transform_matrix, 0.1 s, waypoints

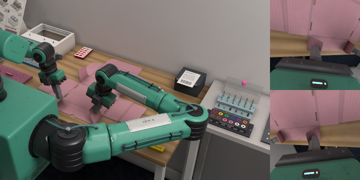R 439 -98 52, 0 27 -96, 0 -96 -27, 0. L 441 97 52, 0 -27 -96, 0 -96 27, 0. Base. Camera -449 -711 993, 71 35 -61, 47 -88 4
right matrix: 1.000 0.000 -0.004 0.439 0.001 -0.964 0.267 -0.098 -0.004 -0.267 -0.964 0.052; gripper: 0.000
left matrix: 1.000 0.003 -0.003 0.441 0.002 -0.963 -0.269 0.097 -0.004 0.269 -0.963 0.052; gripper: 0.000
base: 0.000 0.000 0.000

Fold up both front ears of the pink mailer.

right matrix: 1.000 -0.001 -0.003 0.440 0.000 -0.967 0.256 -0.078 -0.004 -0.256 -0.967 0.026
left matrix: 1.000 0.003 0.000 0.441 0.003 -0.966 -0.259 0.075 -0.001 0.259 -0.966 0.026
base: 0.001 0.000 -0.001
